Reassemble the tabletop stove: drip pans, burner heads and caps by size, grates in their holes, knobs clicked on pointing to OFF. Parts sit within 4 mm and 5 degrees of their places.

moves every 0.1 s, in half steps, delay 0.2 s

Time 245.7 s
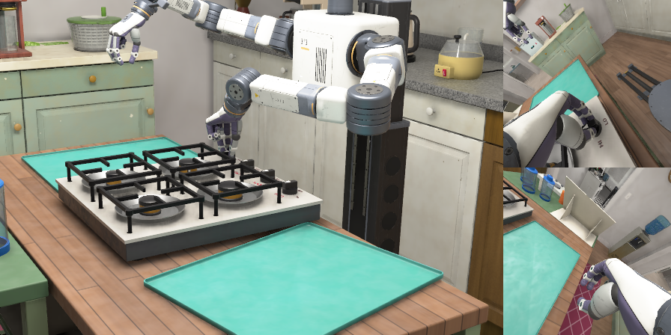C518 R410594803500600500415500448021t515528624i524565625m506565625r490541565l479539560e469571885 L489638717500600502551502414008t516467624i524443625m507443625r490458556l478459551e566594649

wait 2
L500492500t501487496i499507497m499506497r500499500l500499500
L500490500t500496499i500502499m500502499
L500484500t500501500i500499500m500499500r500501500l500501500
L500474500t500503500i499497500m500497500r500501500l500501500
L502460501t500505500i500495500m500495500
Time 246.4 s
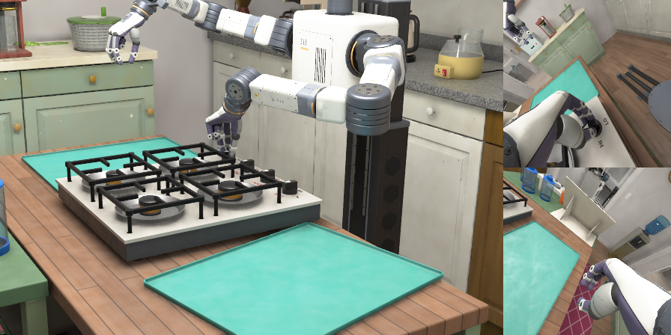C518 R409594803500600500415500448021t515528624i524565625m506565625r490541565l479539560e469571885 L489638717500600502551502414009t516467624i524442626m507443625r490457556l478458551e566594649

L502448501t500508500i500489500m500489500r500500503l500500503e495472497
L500430500t500505500i500491500m500491500r500501504l501501503e493460496
L498418499i500495500m499495500r500501507l501501506
L500422500
L500436500r500500504l501501504
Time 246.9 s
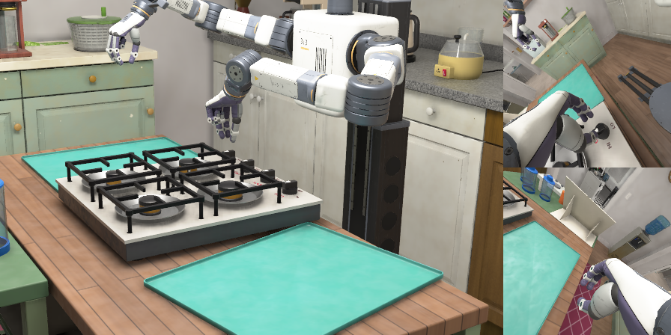C518 R410594803500600500415500448021t515528624i524565625m506565625r490541565l479539560e469571885 L489625717500600502551502414027t516474624i524433626m507433625r490459559l478460554e566587648

L500456500r500500502l500500502
L500474500r500500502
Ll500500501
L500498500
hold
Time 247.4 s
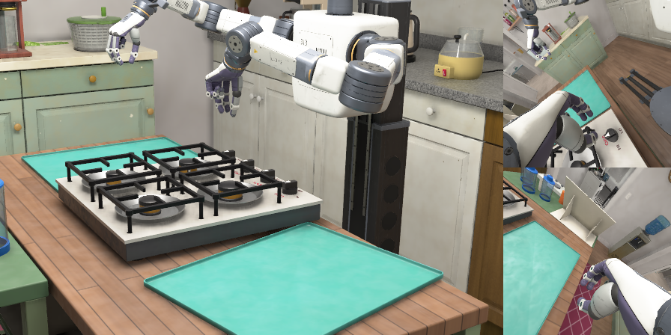C518 R410594803500600500415500448021t515528624i524565625m506565625r490541565l479539560e469571885 L489610717500600502551502414028t516475624i524431626m506431625r490460565l478461559e564581648

hold
hold
hold
L500502500
hold
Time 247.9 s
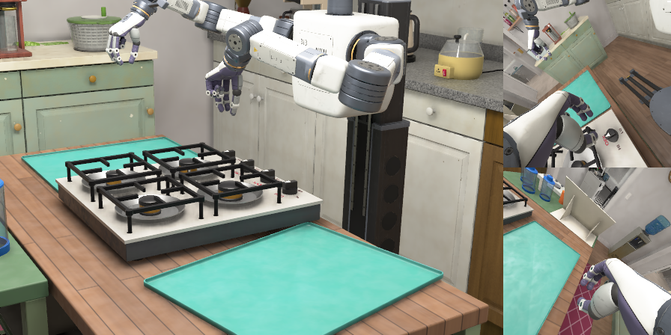C518 R410594803500600500415500448021t515528624i524565625m506565625r490541565l479539560e469571885 L489610717500600502551502414028t516475624i524431626m506431625r490460566l478461560e563581648

hold
hold
hold
hold
hold
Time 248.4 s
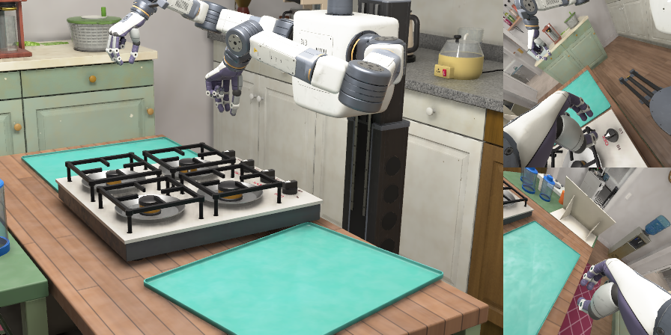C518 R410594803500600500415500448021t515528624i524565625m506565625r490541565l479539560e469571885 L489610717500600502551502414028t516475624i524431626m506431625r490460566l478461560e563581648

done
